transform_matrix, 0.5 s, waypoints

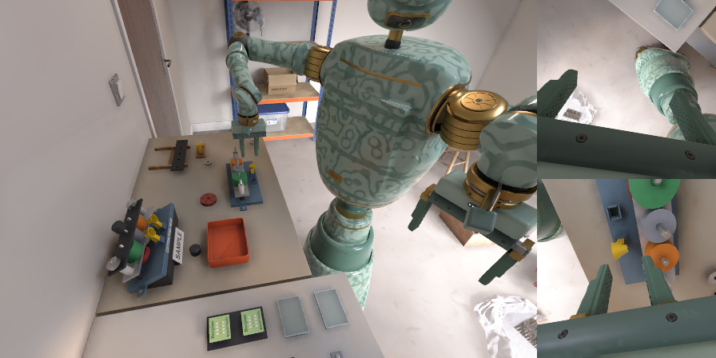R 327 -253 1013, 0 0 -100, 93 -36 0, 37. L 301 380 1176, 0 0 -100, 0 -100 0, 110. Base. Camera 695 433 1528, -43 -65 -63, -84 54 2
right matrix: 0.361 0.933 -0.003 0.327 0.933 -0.361 -0.004 -0.253 -0.005 -0.002 -1.000 1.013; gripper: 0.037
left matrix: 1.000 0.001 -0.001 0.301 0.001 -1.000 -0.001 0.380 -0.001 0.001 -1.000 1.176; gripper: 0.110
base: 0.000 0.000 0.000

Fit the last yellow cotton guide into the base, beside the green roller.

right matrix: 0.360 0.933 -0.009 0.367 0.933 -0.361 -0.011 -0.347 -0.013 -0.005 -1.000 1.028; gripper: 0.041
left matrix: 1.000 0.001 0.000 0.301 0.001 -1.000 0.000 0.379 0.000 0.000 -1.000 1.176
